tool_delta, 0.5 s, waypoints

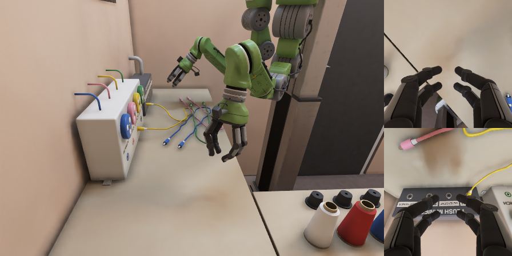R -105 324 1171, -65 76 -4, 6 0 -100, 32, tips 18 -24 146, 18 24 146, -18 25 146, -18 -25 146. L 90 337 495, -15 97 -21, -78 1 62, 24, tips 18 20 146, 18 -20 147, -18 -20 147, -18 20 146. Base. Camera 474, 1 47 89, 100 -2 0

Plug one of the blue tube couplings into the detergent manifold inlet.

R506501489500505499497t500502500i500498500m500497500r500503500 L500500500500501500501t500500500i500500500m500500500r500501500 B501500500
